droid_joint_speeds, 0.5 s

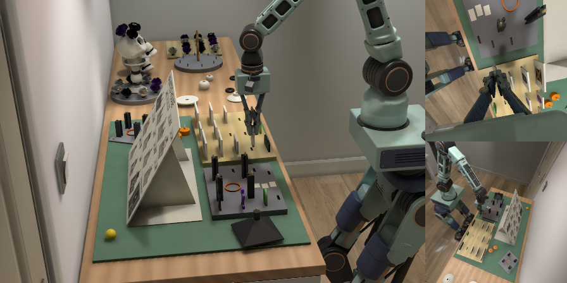R joints -12 14 -22 123 6 44 74, 407 -59 129, 0 -2 -100, 100 4 0, 5. Torso joints 382. Base. Camera 637 1653 918, -6 -90 -43, -100 8 -4

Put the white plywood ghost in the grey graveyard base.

[-0.23, 0.11, 0.12, 0.05, 0.04, -0.18, 0.33, 1.00, 0.000, 0.000, 0.000, 0.000]
